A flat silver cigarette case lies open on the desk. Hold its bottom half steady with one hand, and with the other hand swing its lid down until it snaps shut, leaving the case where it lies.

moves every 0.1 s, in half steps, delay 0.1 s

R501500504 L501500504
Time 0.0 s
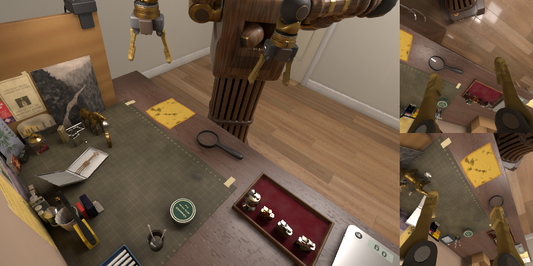C545 R469585411501600500600499505100e513495466 L564592405500600500600500505100e633530438

R500504503 L500504503
R500516503e496534471 L500516503e489536491
R500534503e496552471 L500534503e490554490
R500554503e495568469 L501554504e490570490
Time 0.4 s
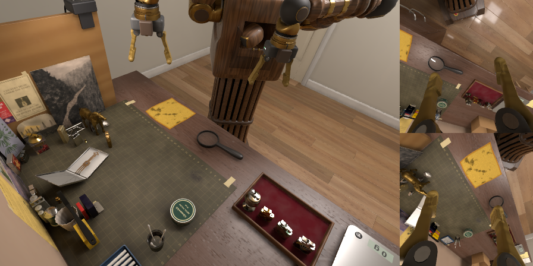C545 R469586411501600500600499505100e513495466 L564593405500600500600500505100e633531438

R500564503e494576467 L501564504e490578490
R500564503e494578467 L501564504e490578490
R501562504e495578469 L500562503e490578490
R501558504e496576471 L500558503e491576491
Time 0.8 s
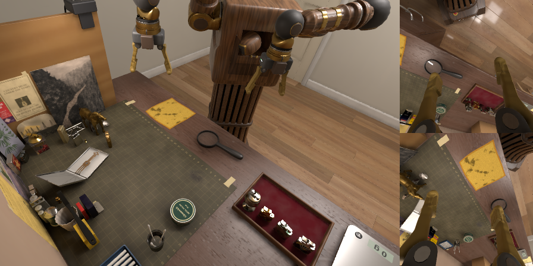C545 R469596411501600500600499505100e512503465 L564603405500600500600500505100e633539438

R501554504e497574472 L500554503e490574493
R500542503e498570477 L500542503e491566494
Re498552477
hold
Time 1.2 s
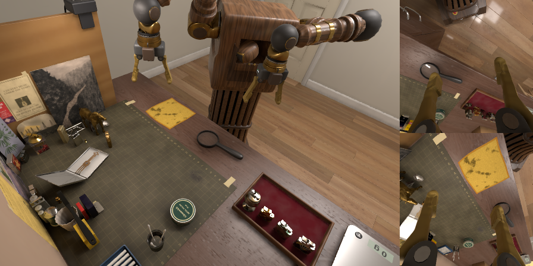C545 R469604411501600500600499505100e513512465 L564611405500600500600500505100e633548438

hold
hold
hold
hold
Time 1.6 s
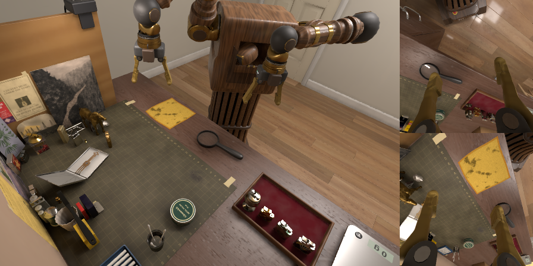C545 R469605411501600500600499505100e513515466 L564612405500600500600500505100e633550438

hold
hold
hold
hold
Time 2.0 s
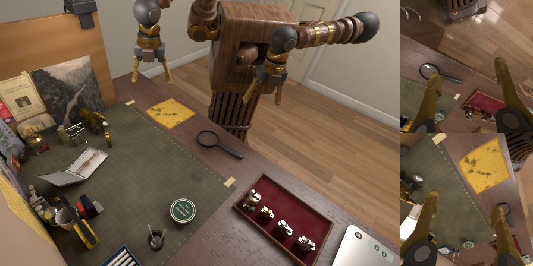C545 R469605411501600500600499505100e513515466 L564612405500600500600500505100e633550438

R494498495498492501500
R487500485497484502500
R478500469494470502500
R471502457492460503500
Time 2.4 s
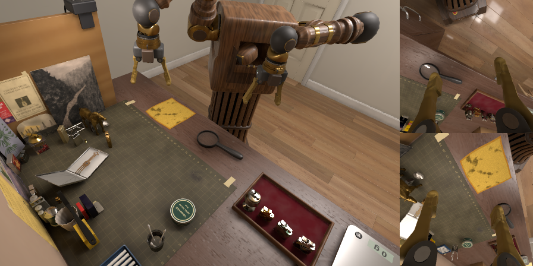C545 R468605409500600499600500509100e512515466 L564612405500600500600500505100e633550438

R464502447491454504500
R462502444490450507500
R461502442490448507500
R461502442490448507497
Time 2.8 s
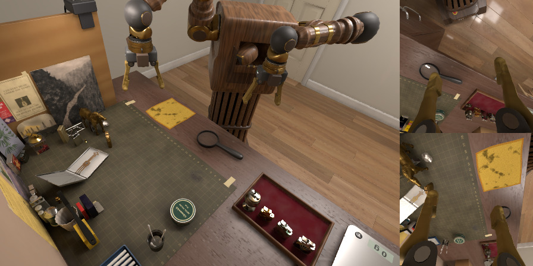C545 R462605401499600495594503533100e505516463 L564612405500600500600500505100e633550438

R460504445490448507500
R460504445490448510500e452540451
R460504448490448510500e455542451
R460504448491448511500
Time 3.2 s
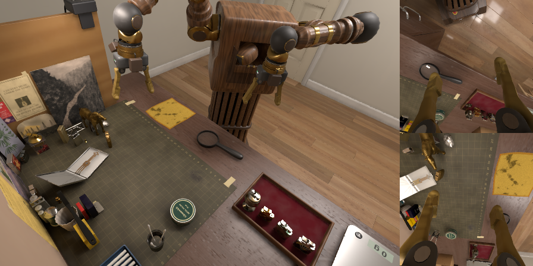C545 R456606392497599490581509558097e496519460 L564612405500600500600500505100e633550438

R462504448491448511500
R462504451491448511500
R462504451492448513497
R463506453491448514500
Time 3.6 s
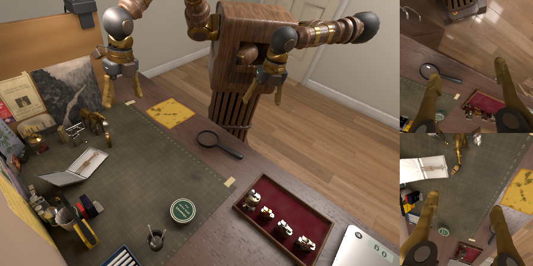C545 R450607383495599484561516577097e489522457 L564612405500600500600500505100e633550438

R463508453492450516500
R464508454492450516500
R464508457493450515500
R465508459493450515500
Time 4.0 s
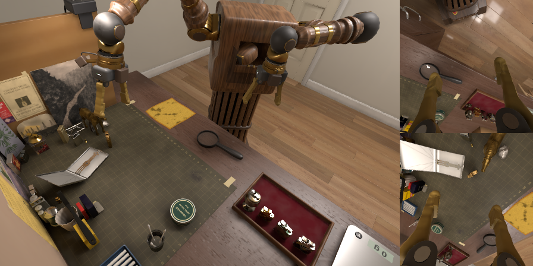C545 R445608376492597479537523590094e483526455 L564612405500600500600500505100e633550438

R466510460495450516500
R466512460493450517500
R469512461494450519500
R469514463494450519497
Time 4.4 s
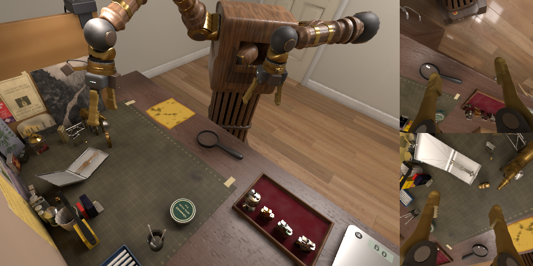C545 R439610369491596474509527596094e477531452 L564612405500600500600500505100e633550438

R470514465494450519500
R471516467495450521500
R471516469495450521500
R472518471495450524500
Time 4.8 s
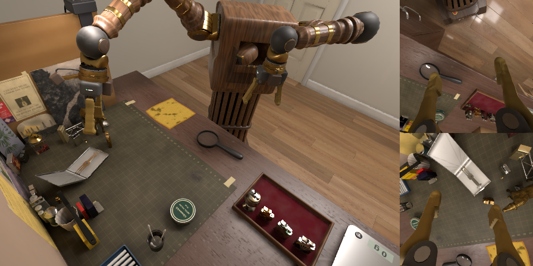C545 R434613362489594469480529594091e472537450 L564612405500600500600500505100e633550438

R476520473495452524500
R476522473495452524500
R477522475496452522500
R478524476498452524500
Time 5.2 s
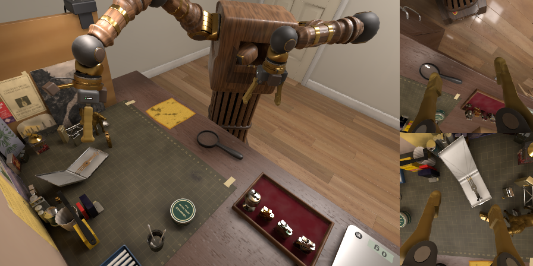C545 R430616357486592463453526584091e468542448 L564612405500600500600500505100e633550438

R478526479496452525500
R480526480496452525500
R482528481496454525500
R484530485497454527500
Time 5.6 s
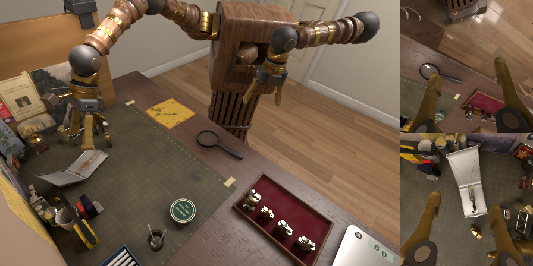C545 R427621353485590458430520569091e464548446 L564612405500600500600500505100e633550438

R485534486498454528500
R488538487498454528500e482576476
R488548487498456528500e470590482
R488558487499460526500e462606488
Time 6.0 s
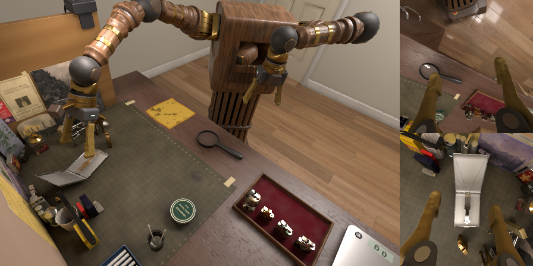C545 R424626349483587454413509549091e462553445 L564612405500600500600500505100e633550438

R487562492498472518500e468610483
R489558495e485602479
R492540503e500578476
hold
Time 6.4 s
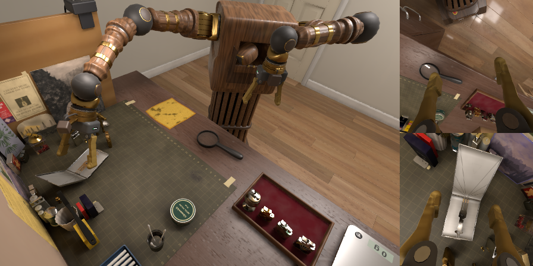C545 R422636346482585451406501535091e454565446 L564612405500600500600500505100e633550438

hold
R503498508
hold
hold
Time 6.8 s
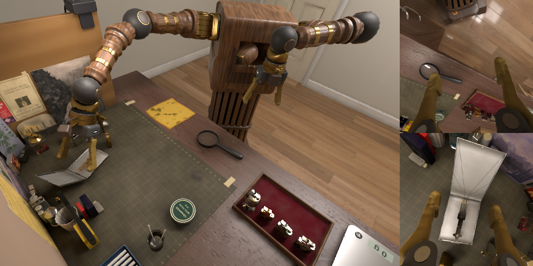C545 R422638346482585451406500535091e453568446 L564612405500600500600500505100e633550438

hold
hold
hold
R504494512
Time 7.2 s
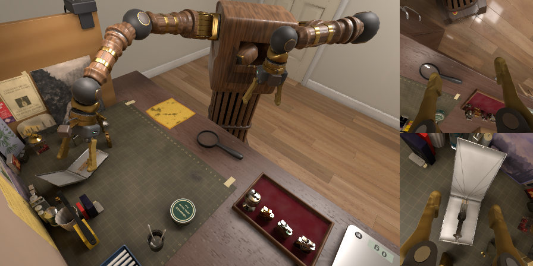C545 R422638346482585451406501535091e453569446 L564612405500600500600500505100e633550438

R504492512
hold
hold
hold
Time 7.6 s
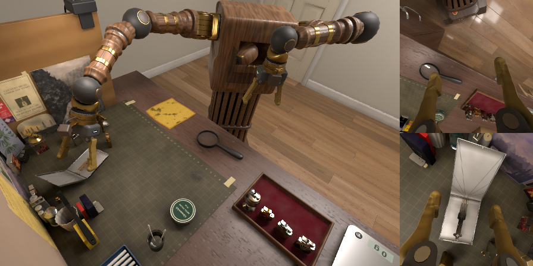C545 R422638346482585451406501535091e453568446 L564612405500600500600500505100e633550438

R501512504500500503497
R500526500e521568468
R500540497e520586466
R497540500e518590470
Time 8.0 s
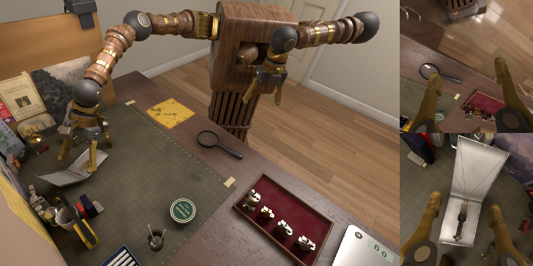C545 R422640345482585451406500534088e453570446 L564612405500600500600500505100e633550438

R496534505e520578476
R499526508e523566474
R501516512 L501500504
R504506512498500501497
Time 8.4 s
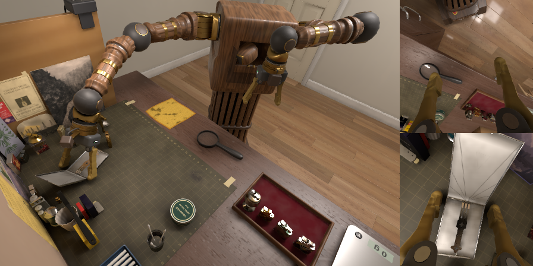C545 R421646344482585451406500535088e452579445 L564612405500600500600500505100e633550438

hold
R504500512500500503485
R504502512501500502500
R503502510
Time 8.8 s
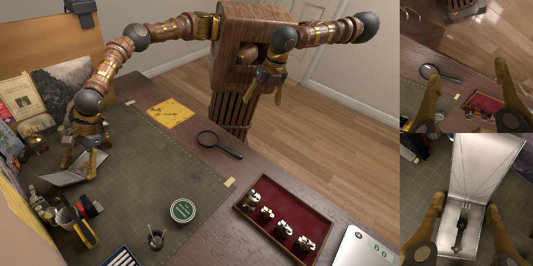C545 R421646344482584450406500535075e451579446 L564612405500600500600500505100e633550438

hold
R503500510
R504490509501500502496
R506476508
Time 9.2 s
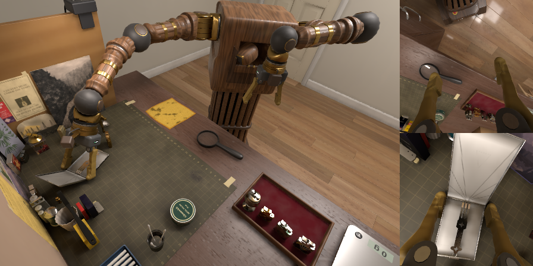C545 R421646344482585450406500535075e452580445 L564612405500600500600500505100e633550438

R509458509
R510444507
R511440509498500501500
R510446510
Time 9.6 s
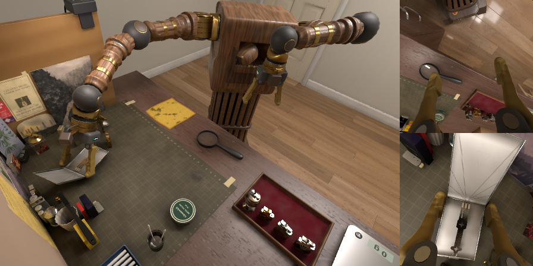C545 R422642344481585451406499535075e452577446 L564612405500600500600500505100e633550438

R508460511
hold
R505488511
hold
